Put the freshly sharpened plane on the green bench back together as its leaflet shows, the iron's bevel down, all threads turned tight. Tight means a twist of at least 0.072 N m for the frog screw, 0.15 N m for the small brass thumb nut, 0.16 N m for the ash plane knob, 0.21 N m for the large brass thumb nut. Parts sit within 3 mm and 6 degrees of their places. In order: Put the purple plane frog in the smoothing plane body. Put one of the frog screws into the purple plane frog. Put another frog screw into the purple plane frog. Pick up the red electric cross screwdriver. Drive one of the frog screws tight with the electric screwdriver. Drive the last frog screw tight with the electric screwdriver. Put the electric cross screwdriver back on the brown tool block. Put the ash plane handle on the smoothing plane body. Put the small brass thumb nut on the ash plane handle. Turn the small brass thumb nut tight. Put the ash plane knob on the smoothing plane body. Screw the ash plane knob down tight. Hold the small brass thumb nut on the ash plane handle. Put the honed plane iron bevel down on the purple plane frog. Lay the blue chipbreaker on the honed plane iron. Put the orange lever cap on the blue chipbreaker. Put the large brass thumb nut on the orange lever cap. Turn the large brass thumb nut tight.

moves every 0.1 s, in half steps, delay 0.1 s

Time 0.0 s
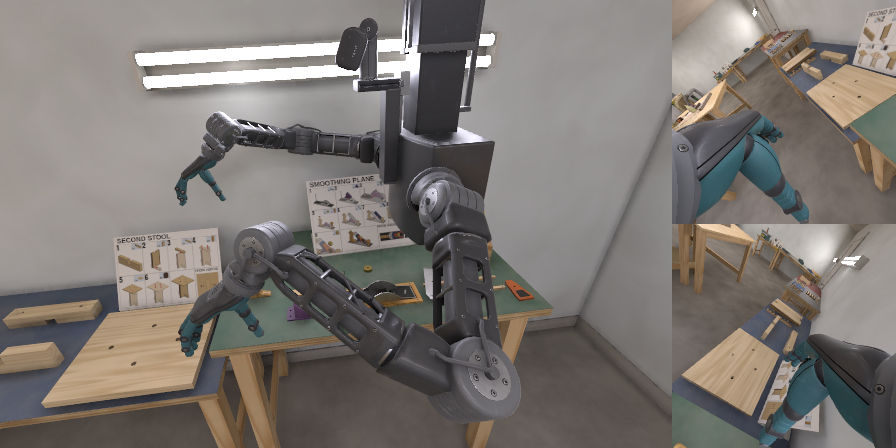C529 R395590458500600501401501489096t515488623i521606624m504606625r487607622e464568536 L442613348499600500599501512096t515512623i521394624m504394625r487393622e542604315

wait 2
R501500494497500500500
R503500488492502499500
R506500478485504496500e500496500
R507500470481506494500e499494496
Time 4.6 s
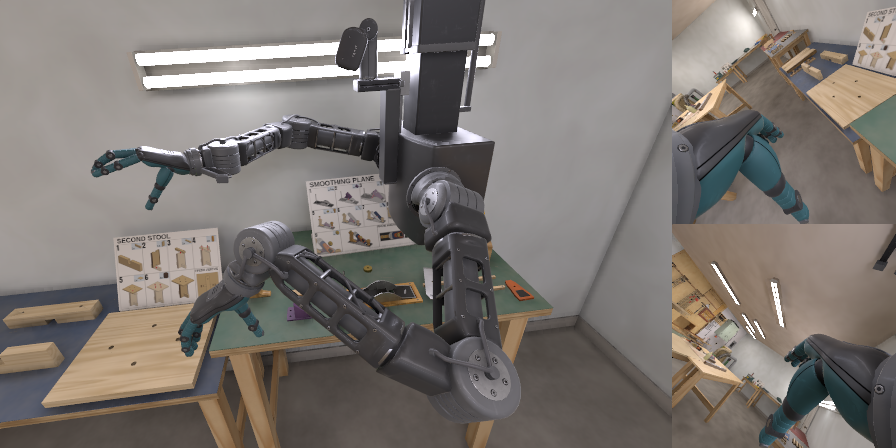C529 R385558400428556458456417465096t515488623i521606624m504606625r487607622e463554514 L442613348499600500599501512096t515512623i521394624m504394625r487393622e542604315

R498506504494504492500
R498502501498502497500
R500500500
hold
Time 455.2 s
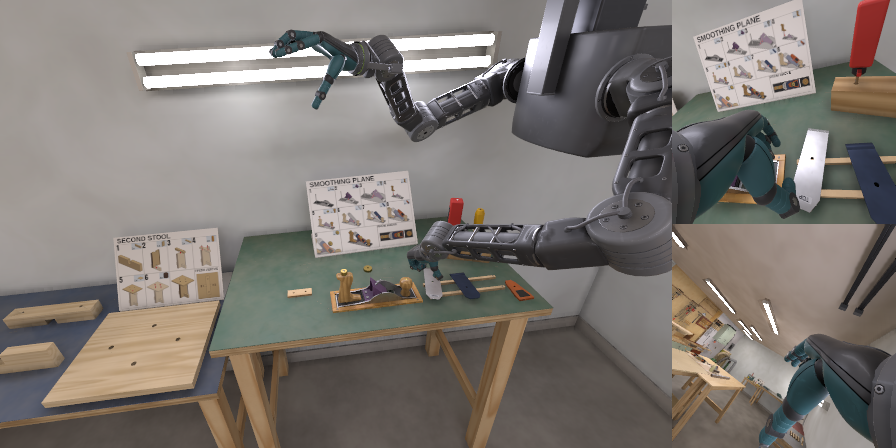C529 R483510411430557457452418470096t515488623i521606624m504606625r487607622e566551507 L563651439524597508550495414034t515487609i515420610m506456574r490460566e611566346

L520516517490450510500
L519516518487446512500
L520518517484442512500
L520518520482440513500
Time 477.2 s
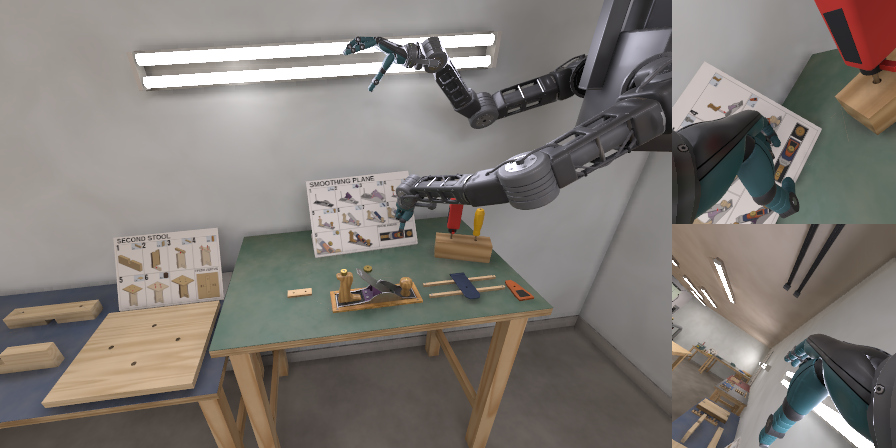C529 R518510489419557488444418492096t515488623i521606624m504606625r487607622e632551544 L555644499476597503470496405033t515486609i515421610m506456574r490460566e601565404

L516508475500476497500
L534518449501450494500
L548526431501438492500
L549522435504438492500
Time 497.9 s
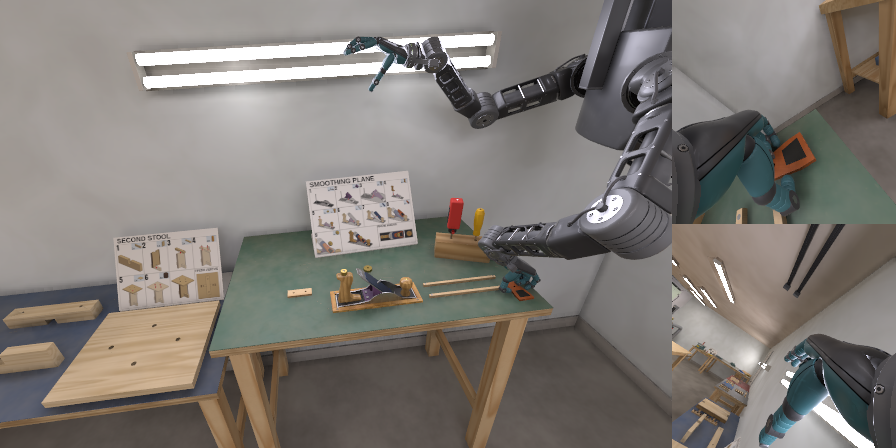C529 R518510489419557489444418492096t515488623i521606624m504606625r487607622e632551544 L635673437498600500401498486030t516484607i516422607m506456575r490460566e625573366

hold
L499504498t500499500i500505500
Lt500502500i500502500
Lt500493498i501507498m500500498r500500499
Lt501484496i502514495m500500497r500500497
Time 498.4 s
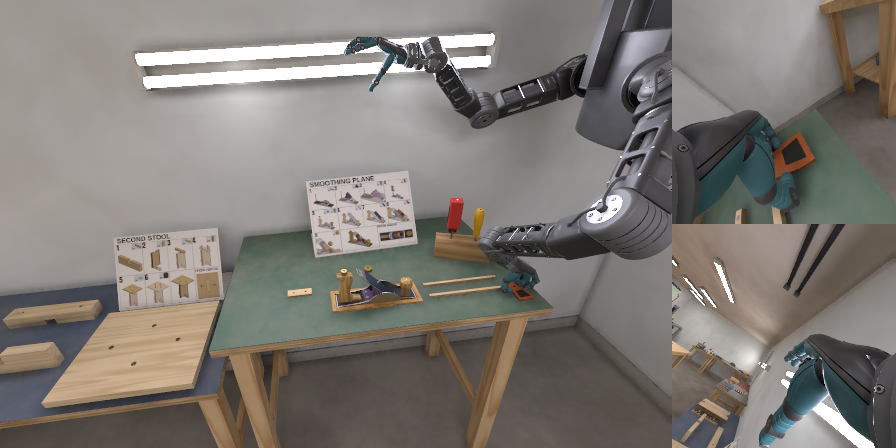C529 R518510489419557489444418492096t515488623i521606624m504606625r487607622e632551544 L635674437498600500401498486025t516481606i517427607m506456575r490460566e625573366

L497502500t502478493i503520491m500500497
Li503519492m500500497r500500497e494496502
Lt503477492i504522491m500500497r500500497
Lm500500497r500500497
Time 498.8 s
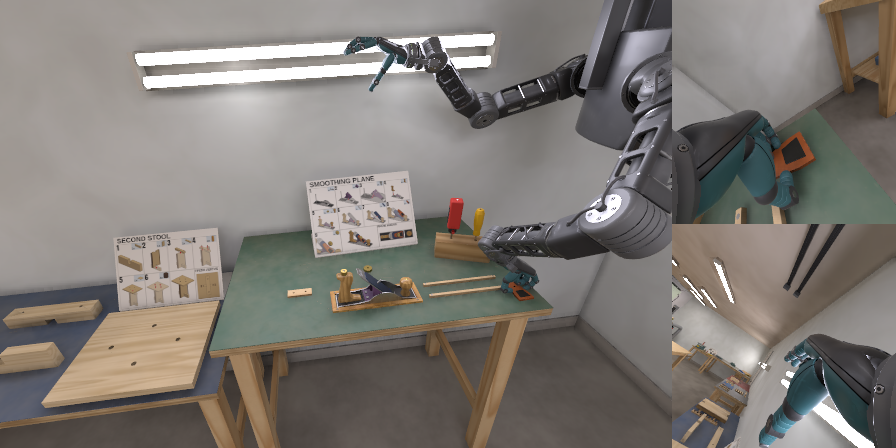C529 R518510489419557489444418492096t515488623i521606624m504606625r487607622e632551544 L635674437498600500401498486022t516479606i517427607m506456571r490460562e624573366

Lm500500497r500500497
Lm500500497r500499497
hold
Lm500500497r500499498
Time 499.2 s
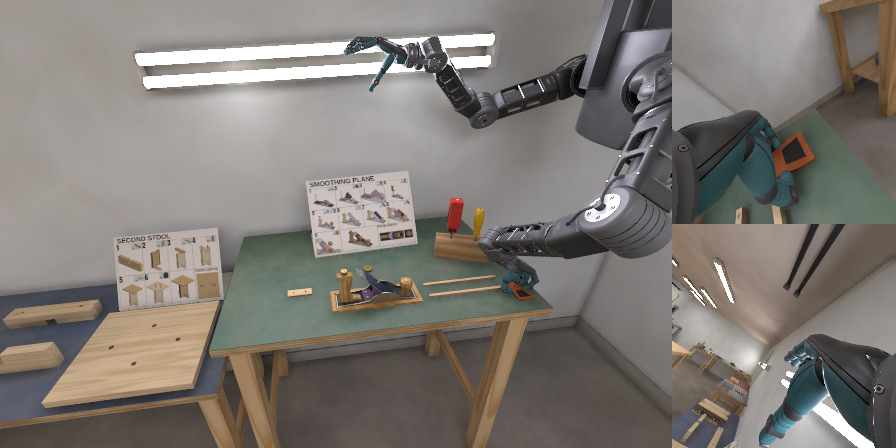C529 R518510489419557489444418492096t515488623i521606624m504606625r487607622e632551544 L635673437498600500401498486022t516479606i517427607m506456567r490459558e624572366

hold
hold
Lm500499498r499499499
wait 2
L500500500
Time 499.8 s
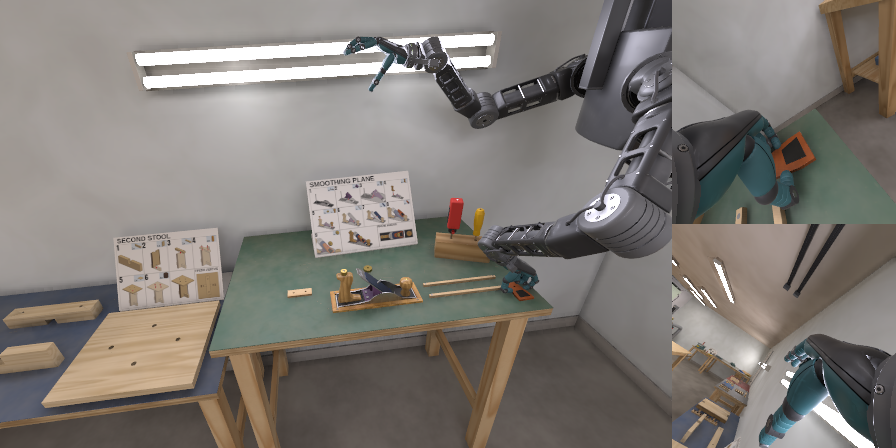C529 R518510489419557489444418492096t515488623i521606624m504606625r487607622e632551544 L635673437498600500401498486023t516479607i517427607m506455563r489458556e624572366

L500498500
L500496500
L500494500t501481493i503518492r500499499
L500490500t500486495i502514495m500499498
L500488500t500490496i502510496m500499499
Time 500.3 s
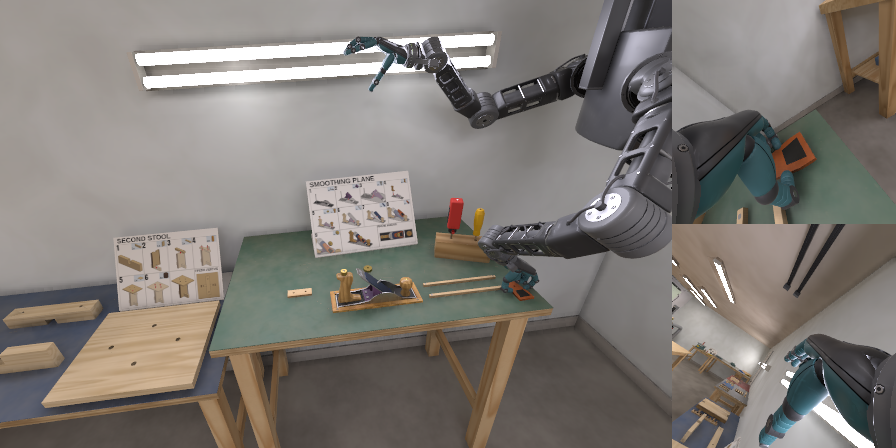C529 R518510489419557489444418492096t515488623i521606624m504606625r487607622e632551544 L635673437498600500401498486023t517479607i517428608m506455563r489457555e624572366

L500482500
L497474500
L483454500504494502500t501488496i502511496m500501501
L464442499508486504500t501486495i502513495r500500501
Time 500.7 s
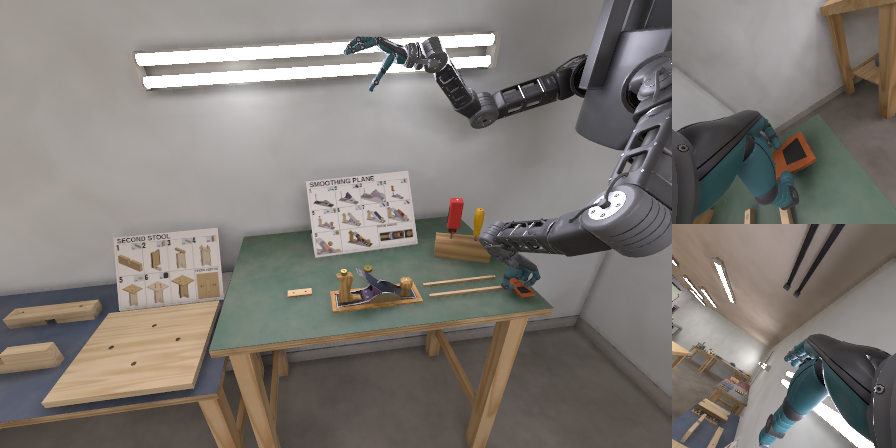C529 R518510490419557489444418492096t515488623i521606624m504606625r487607622e632551544 L635669437498600500401498486023t516479607i517428607m506454562r489457555e624571364

L443450498512476506500t501483494i502515494
L429470496513468508500t502481493i503517493
L420484497513466508500t502479492i504519491
L418486497514466509500t502477491i504521490
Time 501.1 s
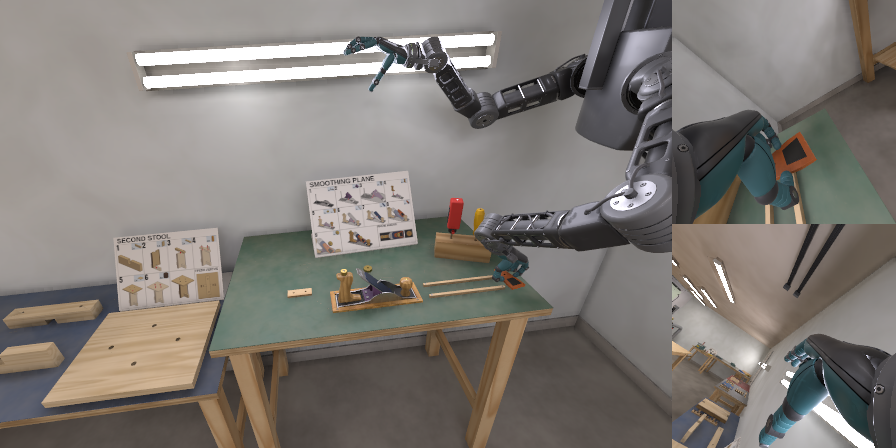C529 R518510489419557489444418492096t515488623i521606624m504606625r487607622e632551544 L623660437493599508405495468022t516479607i517428607m506455562r489457556e625564357

L418484497517466510500
L419484496516466511500
L419484496514466509500
L419484499514466509500
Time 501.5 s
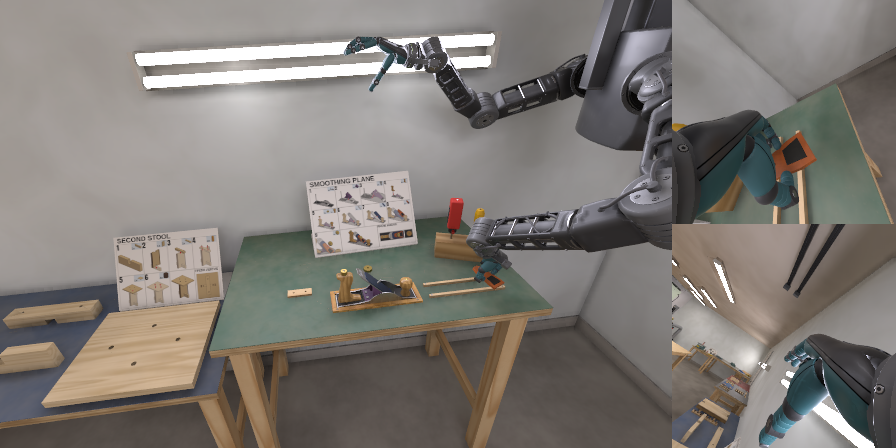C529 R518510489419557489444418492096t515488623i521606624m504606625r487607622e632551544 L606657436484598515416495446022t516479607i517428607m506455562r489457556e627559353

L420486497516466511500
L420486497514466512500e503488490
L420484497512466513500e500490493
L416482498512466513500e501492494
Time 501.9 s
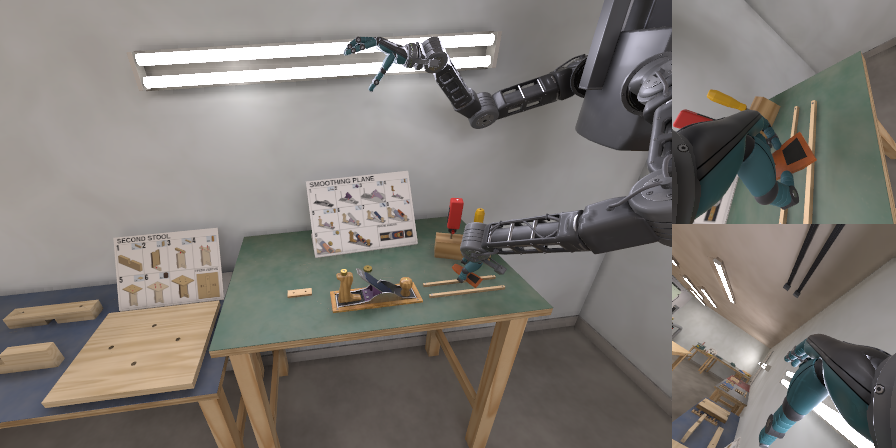C529 R518510489419557489444418492096t515488623i521606624m504606625r487607622e632551544 L589654436473594520431496427022t516479607i517428607m506455562r489457556e628558351

L419484499511466514500
L420486497509466516500
L422486499508466517500
L422484499506464518500
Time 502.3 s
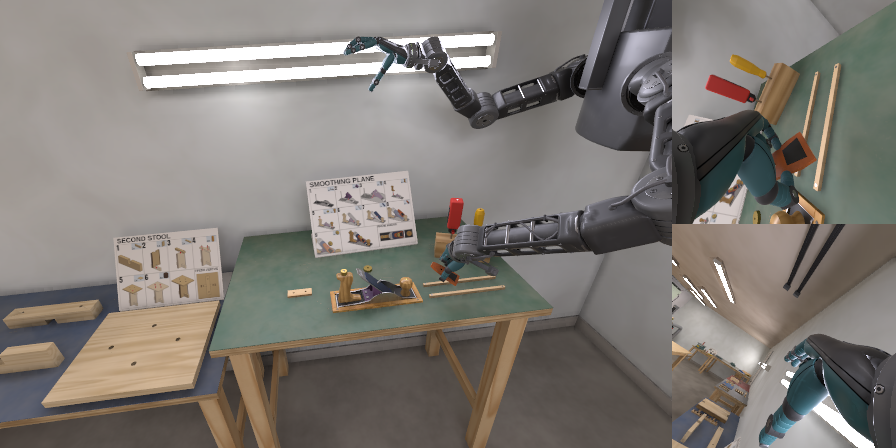C529 R518510489419557489444418492096t515488623i521606624m504606625r487607622e632551544 L572651436459589519451496413022t516479607i517428607m506455562r489457556e628557350

L420484500506466518500
L421484502506466518500
L420486500505466516500
L423486501503466518500
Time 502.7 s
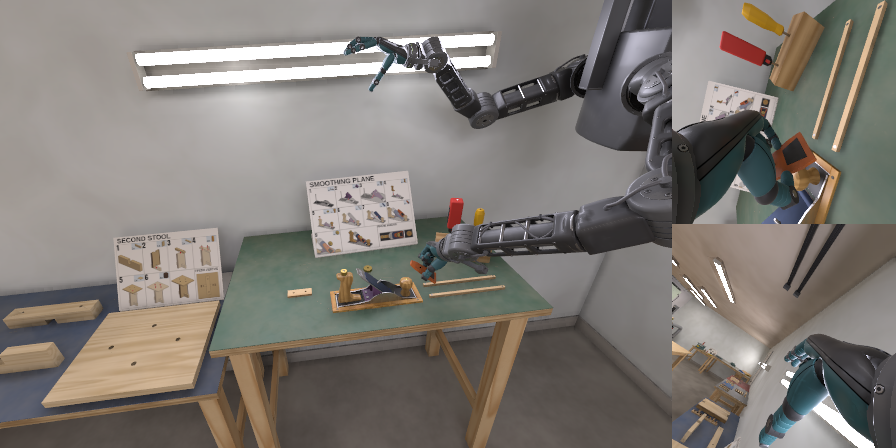C529 R518510489419557489444418492096t515488623i521606624m504606625r487607622e632551544 L556648436445583511474496404022t516479607i517428607m506455562r489457556e627558352

L424486499503466518500
L428486504505470516500
L425494504505470516500e512554529
L425506504505470516500
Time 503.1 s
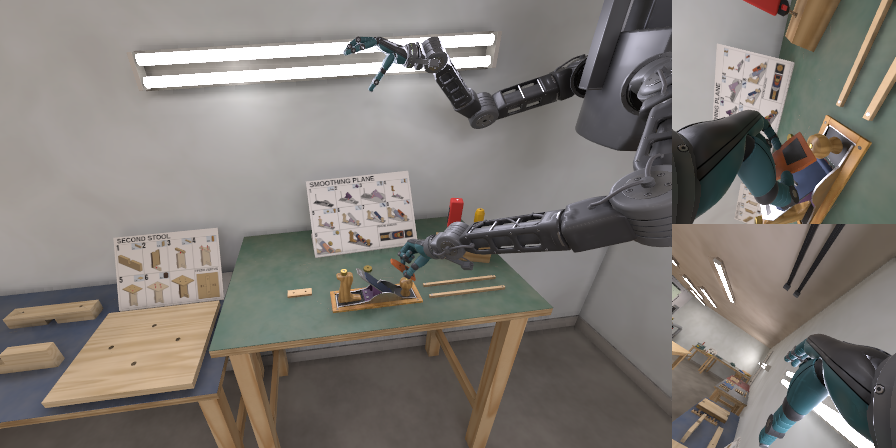C529 R518510489419557489444418492096t515488623i521606624m504606625r487607622e632551544 L540644436435576500496497400022t516479607i517428607m506455562r489457556e624559355

L446538498502476513500
L472566496500486507500
L492566493
L499540498
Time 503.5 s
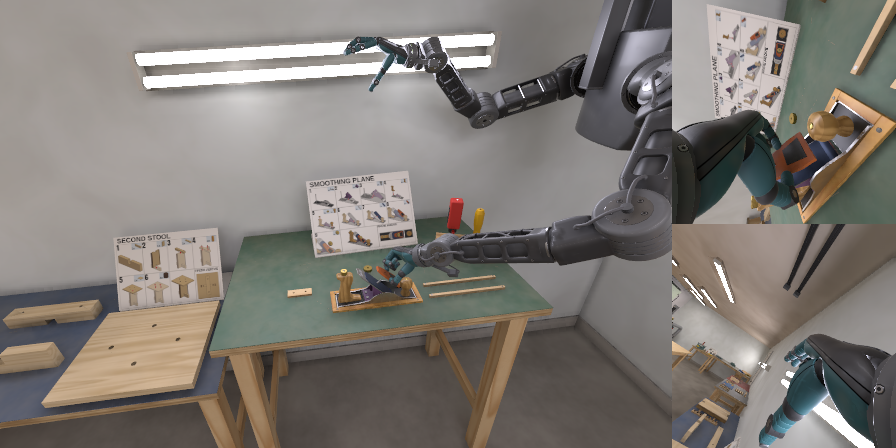C529 R518510489419557489444418492096t515488623i521606624m504606625r487607622e632551544 L531653435431572492511500401022t516479607i517428607m506455562r489457556e627572364

L499514498
L500504500
hold
hold
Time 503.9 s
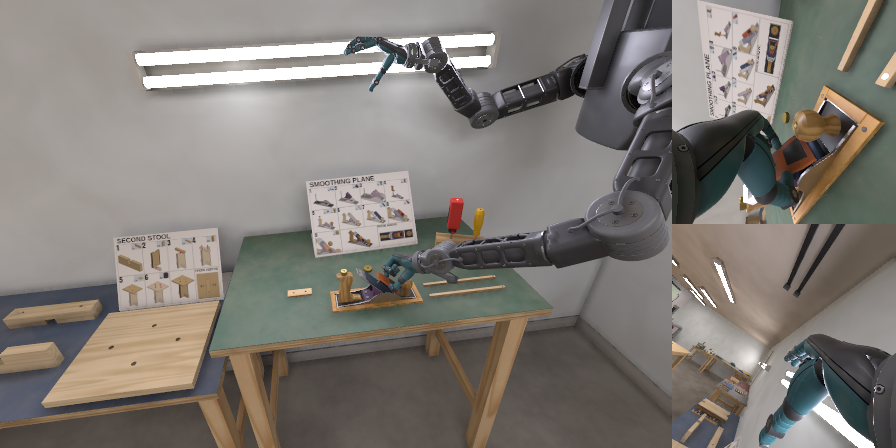C529 R518510489419557489444418492096t515488623i521606624m504606625r487607622e632551544 L531656435430571492511499401022t516479607i517428607m506455562r489457556e626574366

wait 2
L496500505498502504500
L493502508498504507500
L493502508
L492500503
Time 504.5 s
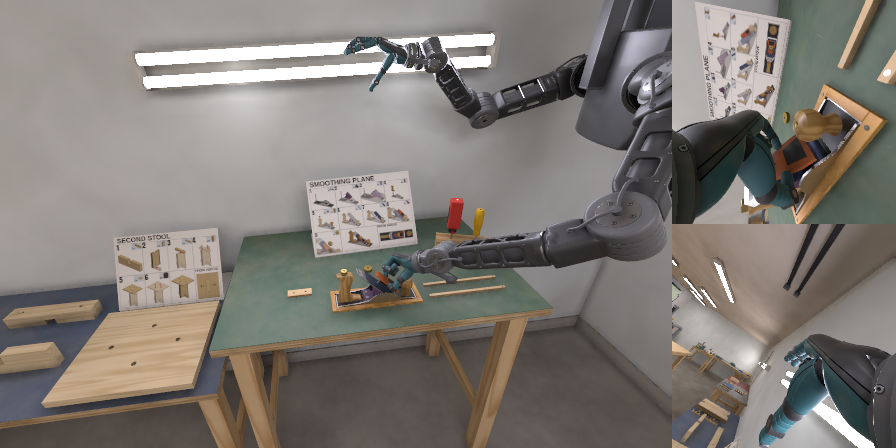C529 R518510489419557489444418492096t515488623i521606624m504606625r487607622e632551544 L530657436429570492509499400022t516479607i517428607m506455562r489457556e626575367

L494500502
L497502502
L497500502
L496500501
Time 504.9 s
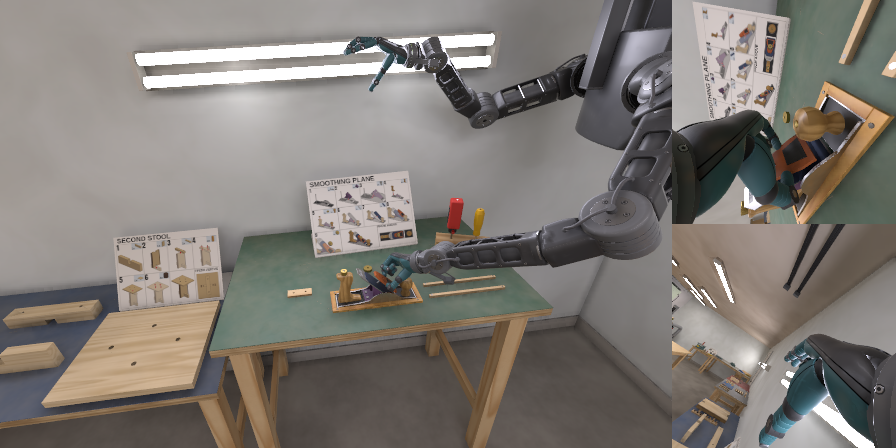C529 R518510490419557489444418492096t515488623i521606624m504606625r487607622e632551544 L529657437428569493509499400022t516479607i517428607m506455562r489457556e625575368

L494502499
L494504499
hold
hold
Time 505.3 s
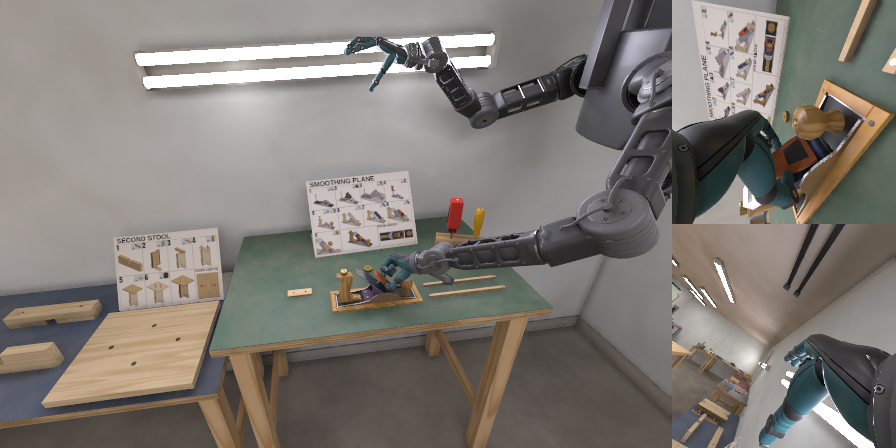C529 R518510489419557489444418492096t515488623i521606624m504606625r487607622e632551544 L528657437428569493509499400022t517479607i517428607m506455562r489457556e624574369

hold
hold
hold
L497504500
L493508500
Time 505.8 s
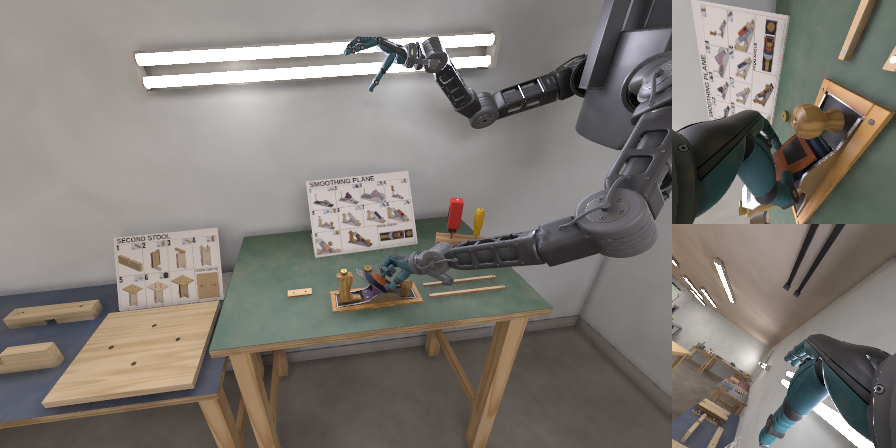C529 R518510489419557489444418492096t515488623i521606624m504606625r487607622e632551544 L528658437428569493509499400022t517479607i517428607m506455562r489457556e623574369

L490510500
L492508499t502477489i504521491
L494504499
hold
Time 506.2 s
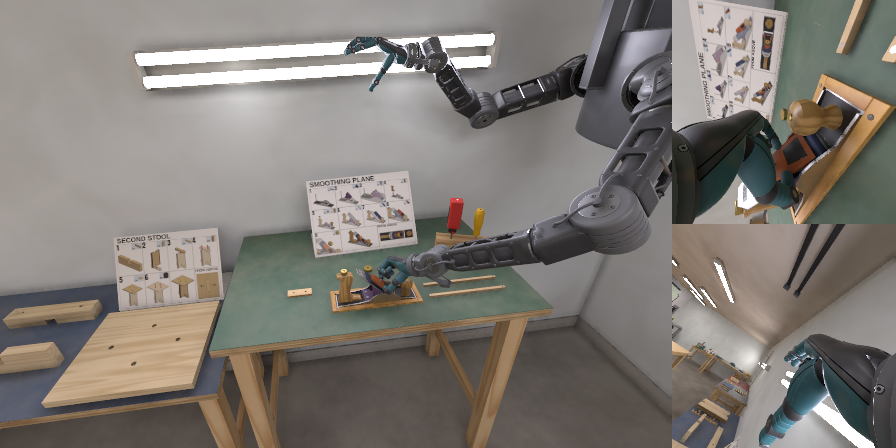C529 R518510489419557489444418492096t515488623i521606624m504606625r487607622e632551544 L526659437428569493509499400022t517479607i517428608m506455562r489457556e621573370

hold
hold
hold
L500500500t500483494i503517493
Lt500494498i501506498
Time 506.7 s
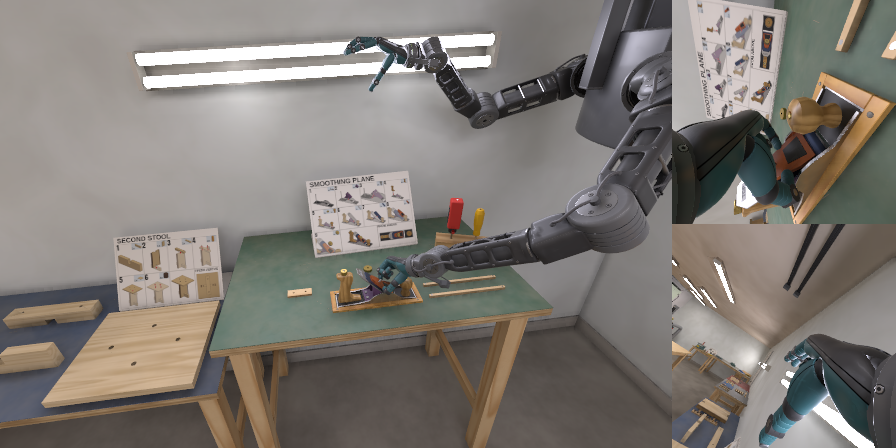C529 R518510489419557489444418492096t515488623i521606624m504606625r487607622e632551544 L526659437428569493509499400022t518478607i517427608m506455562r489457556e620572371

Lt500501500i500499500
Lt500503500i500497500
Lt498505500i499495500
Lt497506500i499495499m500501505r500502504
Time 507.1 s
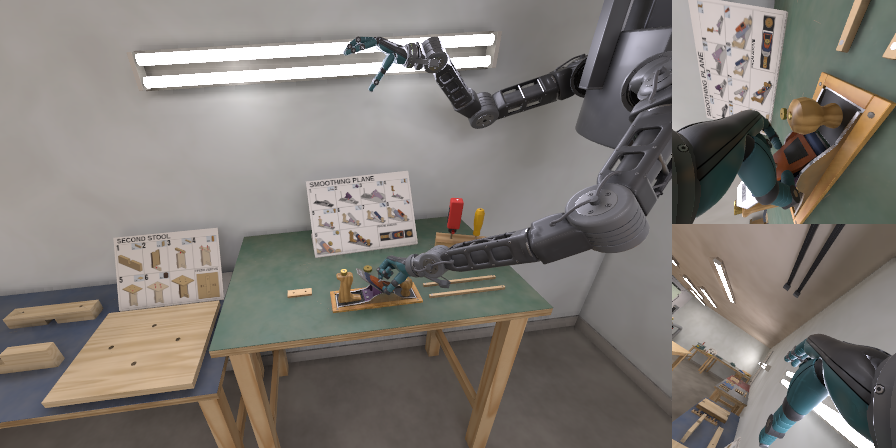C529 R518510489419557489444418492096t515488623i521606624m504606625r487607622e632551544 L526659437428569493509499400024t517479607i517426608m506455562r489457556e620572371

Lt499503500i499497499m500501506r501503506
Lm500500507r501503507
Lm500500506r500501505
Lm500500505r500500504
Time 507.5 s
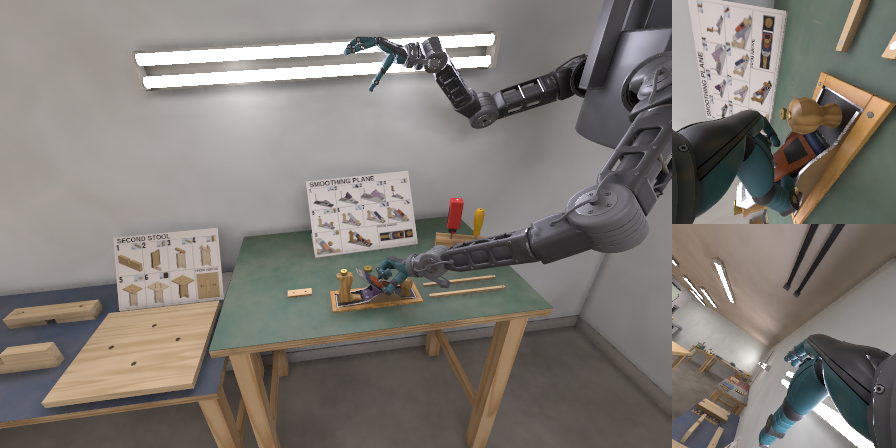C529 R518510489419557489444418492096t515488623i521606624m504606625r487607622e632551544 L526659437428569493509499400030t516484607i516422608m506456569r490460562e620572371

L503498500i500501500
L512488503m500500502
L524478505
L531470504
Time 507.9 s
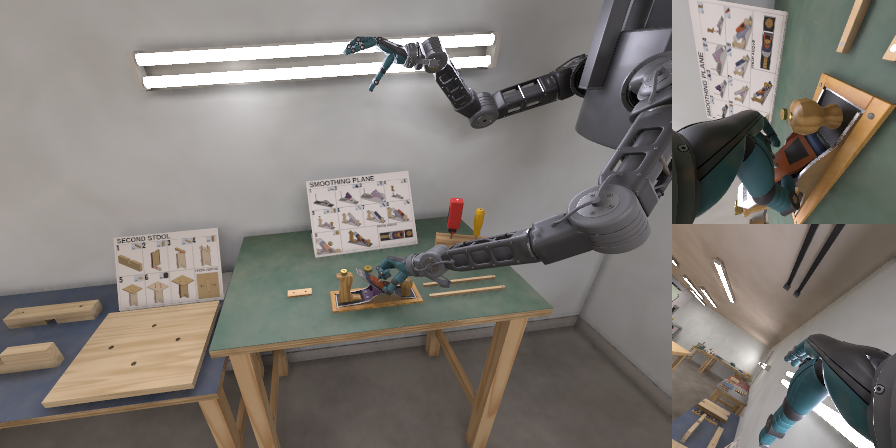C529 R518509489419557489444418492096t515488623i521606624m504606625r487607622e632551544 L527659437428569493509499400030t516484607i516422608m506456574r490460566e622573370

L530470503
L518480501
L507492500
hold
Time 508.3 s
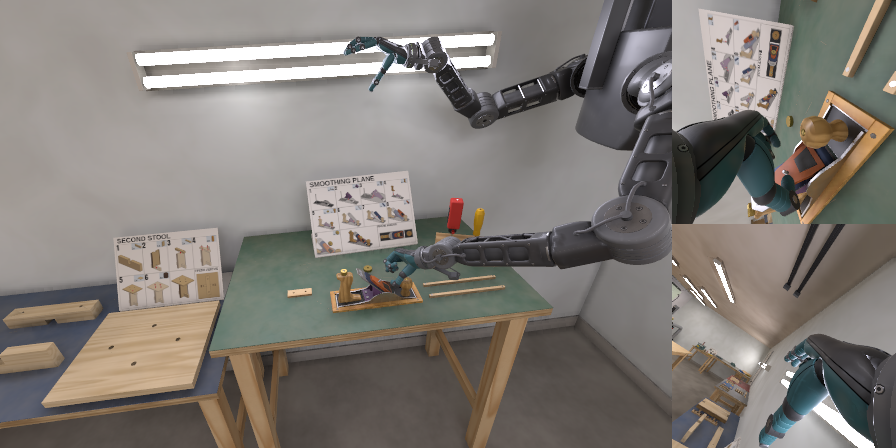C529 R518510489419557488444418492096t515488623i521606624m504606625r487607622e632551544 L532653437428569492509499400030t516484607i516422608m506456574r490460566e629576365

hold
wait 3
Lt501501504i500497506m500500504
Lt502508512i501488514m499495522
Lt500518516i504479516m498472544
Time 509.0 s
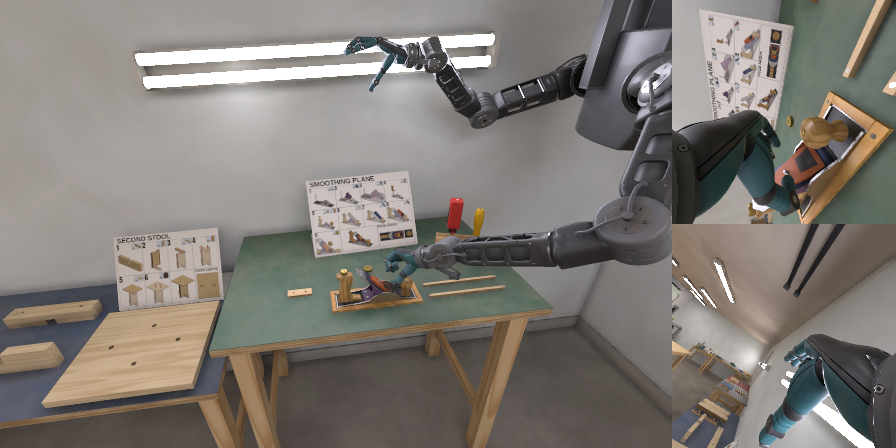C529 R518510489419557489444418492096t515488623i521606624m504606625r487607622e632551544 L532653437428569492509499400031t516485608i516421609m506456575r490460566e630576365

Lt497524511i505479509m497449543
Lt499518504i505490503m498446525
Lt499509499i505495499m503468505
Lt500503499m503484499
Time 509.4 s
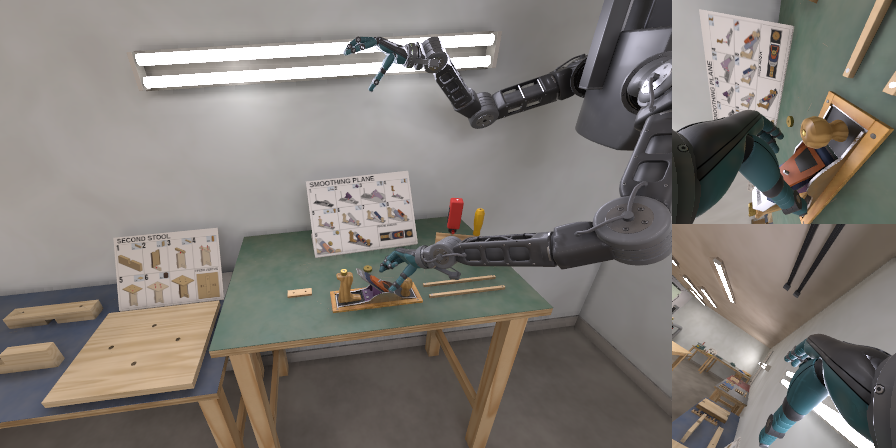C529 R518510489419557489444418492096t515488623i521606624m504606625r487607622e632551544 L532653437428569492509499400091t515509624i521396625m503409626r490460566e630576365

hold
hold
hold
hold
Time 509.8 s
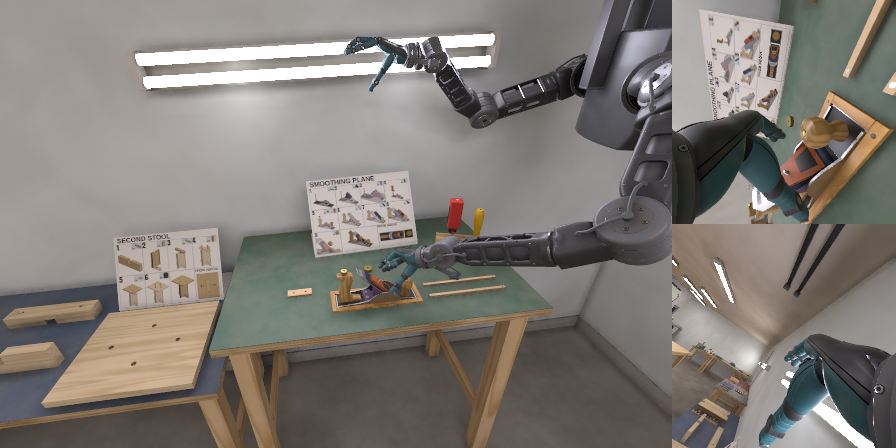C529 R518510489419557489444418492096t515488623i521606624m504606625r487607622e632551544 L532653437428569492509499400096t515512623i524398626m506393625r490460566e630576365

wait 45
Li500496499
hold
hold
hold
hold
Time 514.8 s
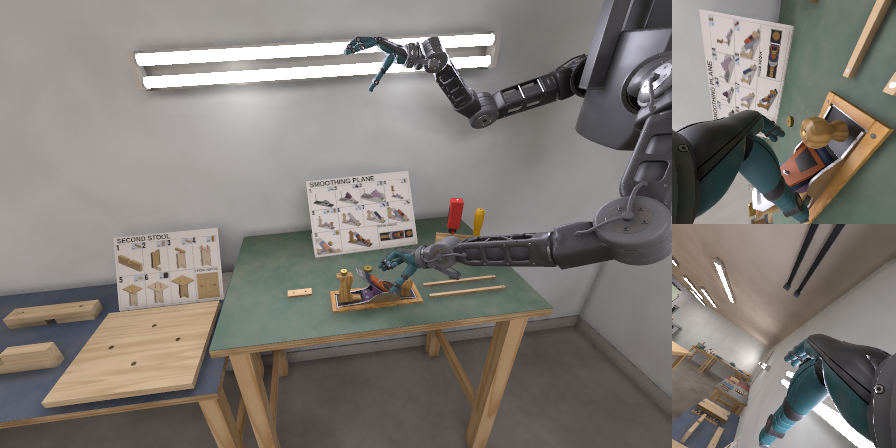C529 R518510489419557489444418492096t515488623i521606624m504606625r487607622e632551544 L532653437428569492509499400096t515512623i524394624m506393625r490460566e630576365

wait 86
L495478516505490494500t500492501i500506501m500506500
L488462531512478486500t500483501i500514501m500513500
L485472546518466477500t500484501i500514500m500513500
L480498550521458472500t500487500i500511499m500513500
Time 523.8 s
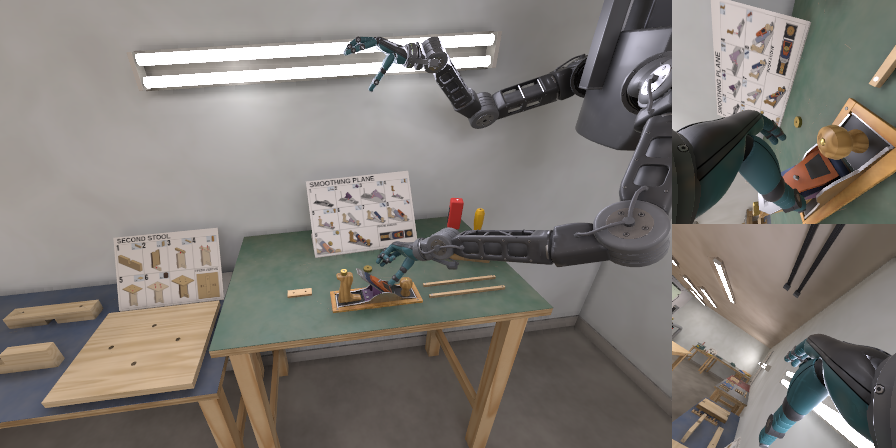C529 R518510489419557489444418492096t515488623i521606624m504606625r487607622e632551544 L531649441434574489519503402080t515499624i524405626m506403625r490460566e631579367

L478512554522454469500t500486500i500512500m500513500
L478514554522452469500t500493500i500512500m500512500
L478514554523452470500t500494500i500506500m500510500
L478514554523452470500t500497500i500504500m500505500
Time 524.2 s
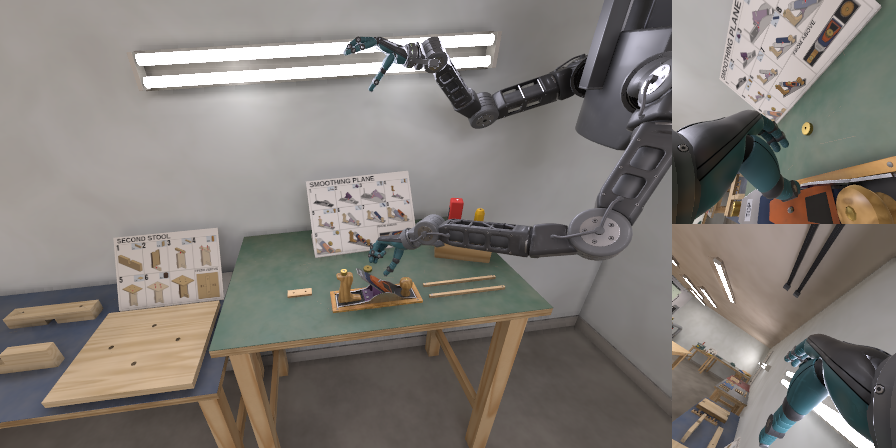C529 R518510489419557489444418492096t515488623i521606624m504606625r487607622e632551544 L528651451456589484550510414052t515486624i524421625m506419625r490460566e632590384

L477514555523454470500t500498500m500501500
L477514552523454470500t501488498i499508499m500505499r500500498
L479516551523454470500t500496500i500502500m500502500r499500500
L479518548523454470500t500489498i500506499m500507499r500500498e460478573
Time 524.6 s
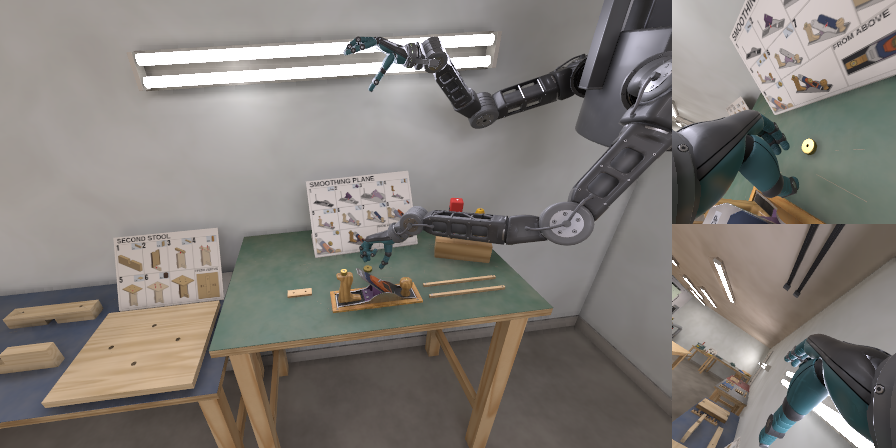C529 R518510489419557489444418492096t515488623i521606624m504606625r487607622e632551544 L525655462481598490577508437038t516478624i523426625m506424624r490460565e629593403

L481534542519462476500t499506501i501497501m500498501r500500501e456470561
L483546528514472482500e461470554
L493540518507484490500
L497520510504492495500r500500501
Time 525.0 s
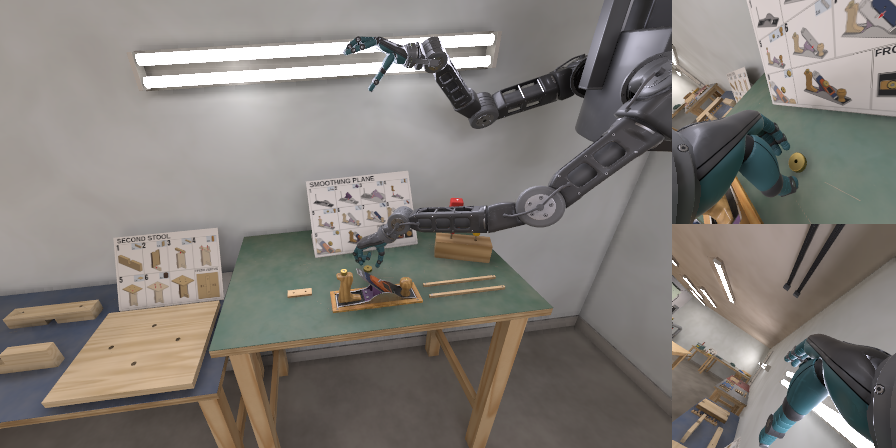C529 R518510489419557489444418492096t515488623i521606624m504606625r487607622e632551544 L522662471499600499591500458043t515482624i524424626m506424625r490460565e621588417

L498506501
hold
hold
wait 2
L495510504
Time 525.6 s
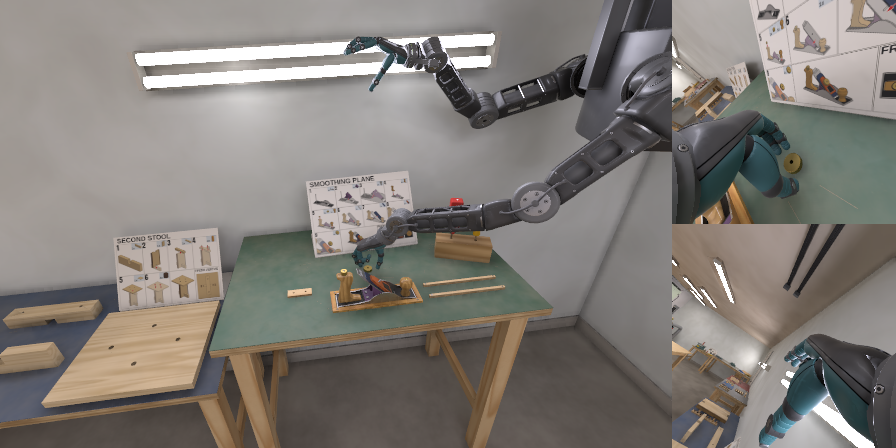C529 R518510489419557489444418492096t515488623i521606624m504606625r487607622e632551544 L522664471500600500591500459045t515483624i524424626m506423625r490460566e619586420

L492520506498502501500
L492522509
L494520505498502501500
L497514502
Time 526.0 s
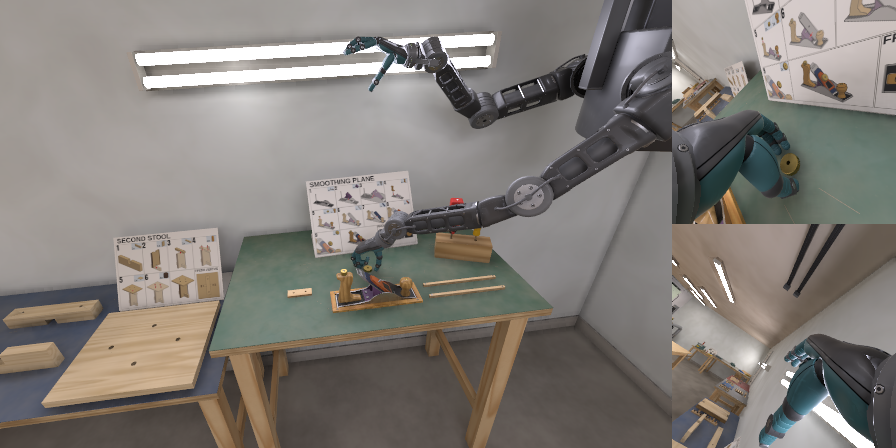C529 R518510490419557489444418492096t515488623i521606624m504606625r487607622e632551544 L521667473500600499591500458045t515483624i524424626m506423625r490460566e617583423

L498510501
hold
Lt500498500
Lt501497500i499498500
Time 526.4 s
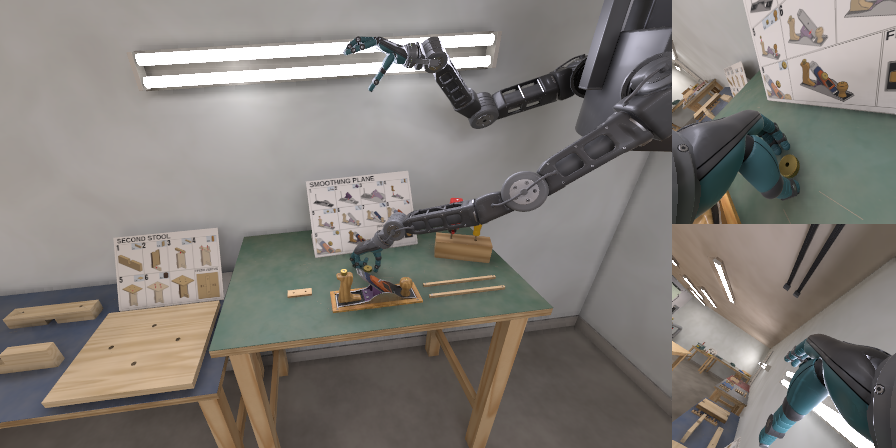C529 R518510489419557489444418492096t515488623i521606624m504606625r487607622e632551544 L520668473500600499591500458047t515485624i524424625m506423625r490460566e615581426

hold
Lt501496500
Lt501493500i500505500m500505500
L504502499t500494500
Lm500505500
Lt500494500i500505500m500505500
L502502499i500505500m500505500
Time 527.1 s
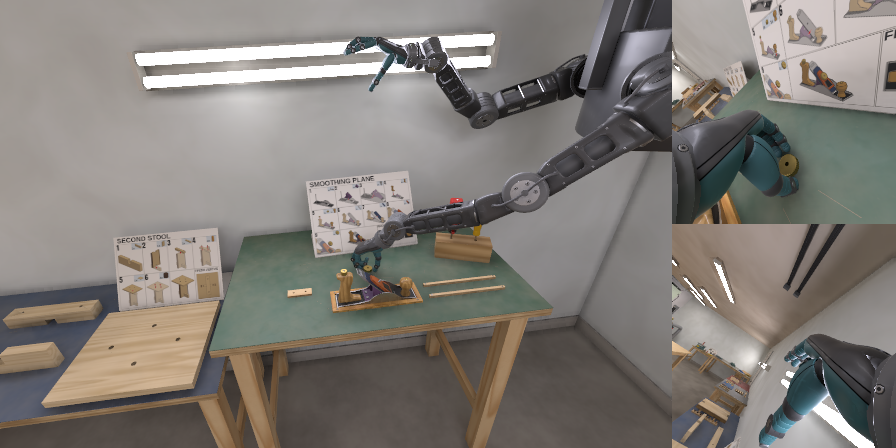C529 R518510489419557489444418492096t515488623i521606624m504606625r487607622e632551544 L521668473500600499591500458038t515481625i523428625m506428625r490460566e615582425

Lt500494500i500505500m500505500
Lt500494500i500505500m500505500
Lt500493500i500505500m500505500
Lt500493500i500506500m500505500
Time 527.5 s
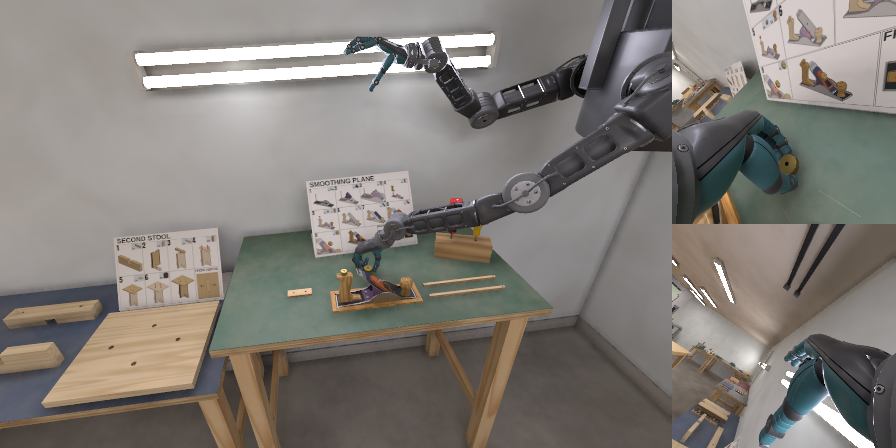C529 R518510489419557489444418492096t515488623i521606624m504606625r487607622e632551544 L521668473500600499591500458029t515478625i523434626m506434625r490460566e616582425

Lt501494498i500502499m500501499
Lt501487497i499504498m500503498r500500498
Lt502481495i499507498m500506497r500500497
Lt502480495i499509498m500508497r500500497
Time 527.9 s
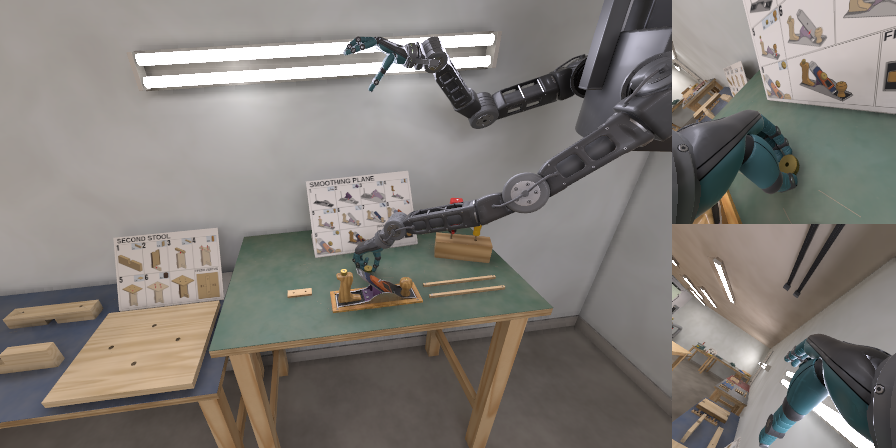C529 R518510489419557489444418492096t515488623i521606624m504606625r487607622e632551544 L521668473500600499591500458026t515476625i524435625m506436625r490460566e616582425

L500500500i499509497r500500497
L500490500m500508497r500500497
L502478496500500503500i498509497r500500497
L508470481502494513500r500499497
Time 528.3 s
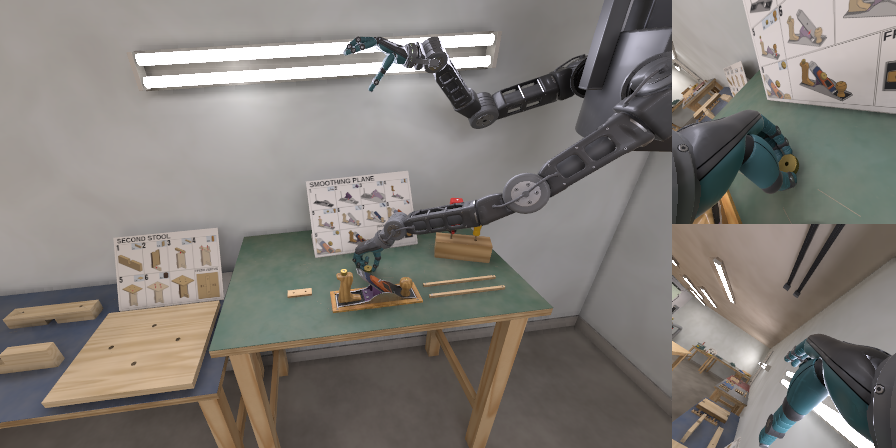C529 R518510490419557489444418492096t515488623i521606624m504606625r487607622e632551544 L521668473500600499591500458024t515475625i524436625m506436625r490460561e616582425

L518468464502486523500
L525470451504480529500r500499497e579562425
L524468452507478532500e578550434
L523470450506478535500e579542448
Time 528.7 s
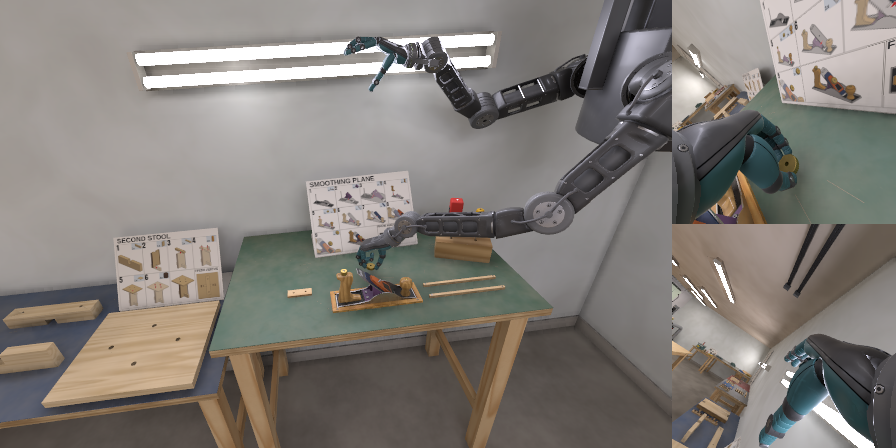C529 R518510489419557488444418492096t515488623i521606624m504606625r487607622e632551544 L523661467487599500593513466024t515475625i524436625m506436625r490459558e628593413

L524470449506478535500r500499499e577534462
L523472448505478534500e575528473
L520470447505478534500e570524480
L523472450505478534500e566520485
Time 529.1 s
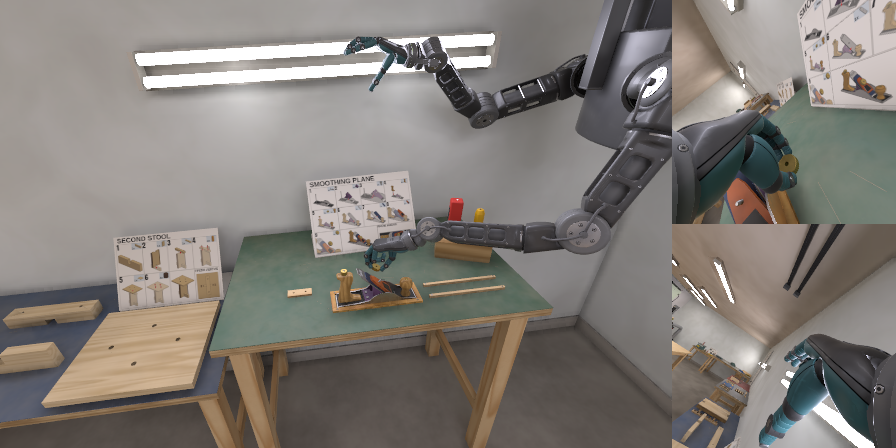C529 R518510490419557489444418492096t515488623i521606624m504606625r487607622e632551544 L527655456464593501591536482024t515475625i524436625m506436625r490458556e643600404

L524472449505478534500e560514483
L521474449505478534500e550508480
L520476450505478534500e535504474
L517494457504480529500e522502479
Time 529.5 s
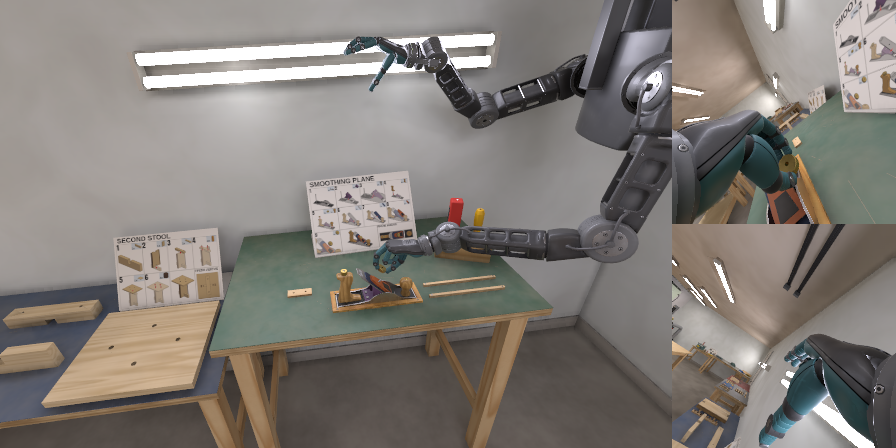C529 R518510489419557489444418492096t515488623i521606624m504606625r487607622e632551544 L530649445443582497582557497024t515475625i524436625m506436625r490458556e655603400

L513514468505484524500
L507524480502490516500
L504516489502496509500
L501506494
